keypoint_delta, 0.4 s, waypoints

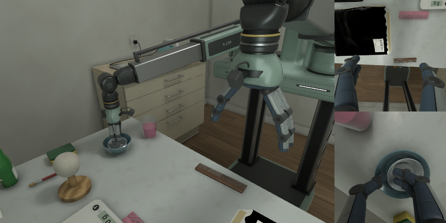R -229 467 724, 0 100 5, 6 5 -100, 11, tips 0 -14 145, 12 15 147, -12 14 146. L 148 216 353, 0 100 0, -68 0 73, 126, tips 0 75 145, 12 -74 147, -12 -74 147. Camera 509, -2 44 90, 100 5 0

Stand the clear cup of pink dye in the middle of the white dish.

R513457520492498569501501421t500458500i500536500m500537501 L500500500
